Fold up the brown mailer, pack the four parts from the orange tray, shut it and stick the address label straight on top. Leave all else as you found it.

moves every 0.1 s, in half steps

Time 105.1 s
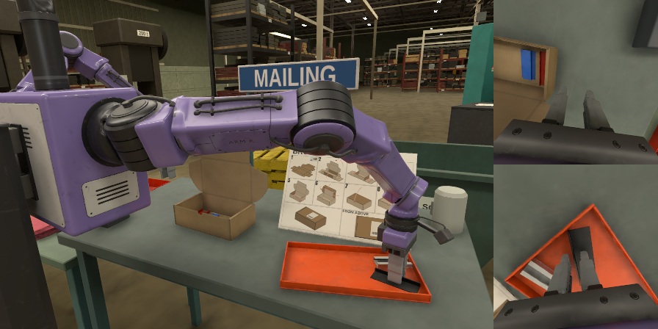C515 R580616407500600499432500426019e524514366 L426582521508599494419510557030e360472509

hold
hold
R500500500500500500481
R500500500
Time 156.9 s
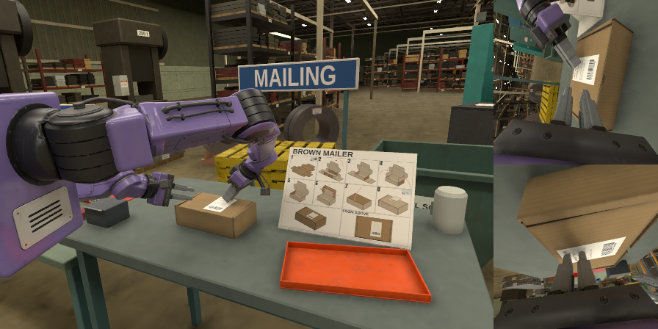C515 R479595500445576534447500415014e498516406 L451585486571540557478591464016e329566442

R520420447500500500540 L469468518500502500540
R527418424500500500515 L468468515500500500540
R531420415 L469468518500500500540
R532422418e536492397 L470470519500500500520
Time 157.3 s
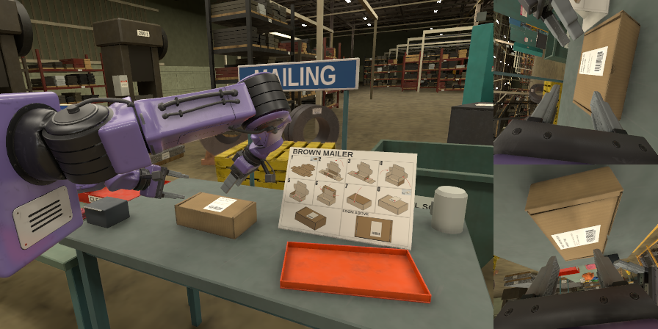C515 R483582489446576535447501415060e504509393 L446580489572540557478591464056e323563445

R530428423e529502403 L471474521
R520450447e518508433 L479482514
hold
R500494491
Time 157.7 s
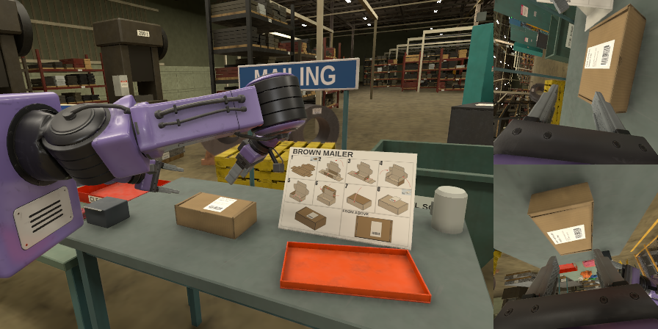C515 R487572479446576535447501415060e508510379 L442576491572540557478591464059e320561447

hold
hold
hold
L499500497
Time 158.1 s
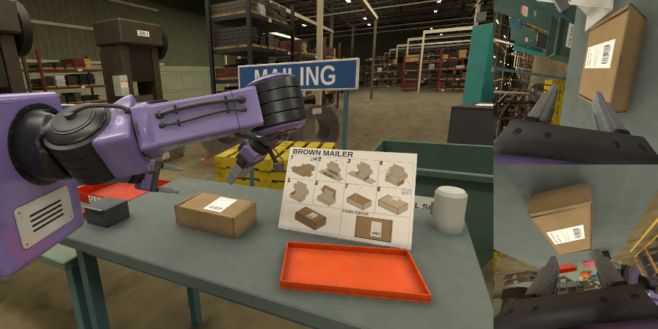C515 R487572479445576534447500415060e508510379 L442576492572540557478591464059e320561447

hold
hold
hold
hold
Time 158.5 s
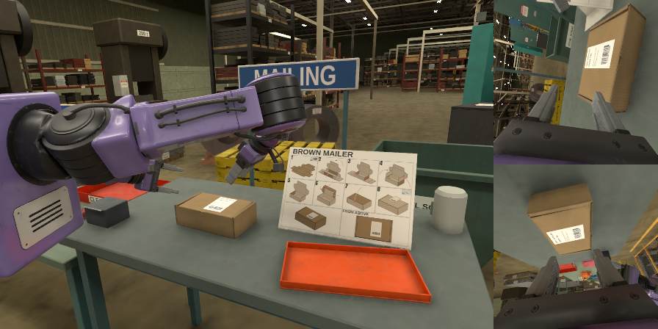C515 R487572479445576534447500415060e508510379 L442576491572540557478591464059e320561447

hold
hold
hold
hold
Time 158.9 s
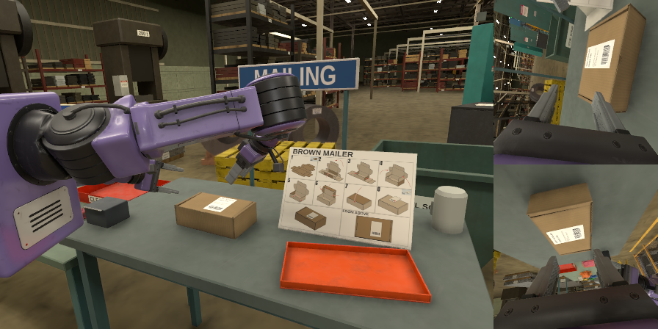C515 R487572479445576534447500415060e508510379 L442576491572540557478591464059e320561447

hold
hold
hold
hold
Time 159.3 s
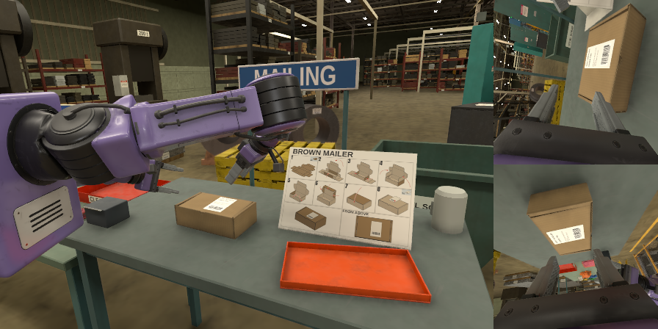C515 R487572479445576534447500415060e508510379 L442576491572540557478591464059e320561447

done
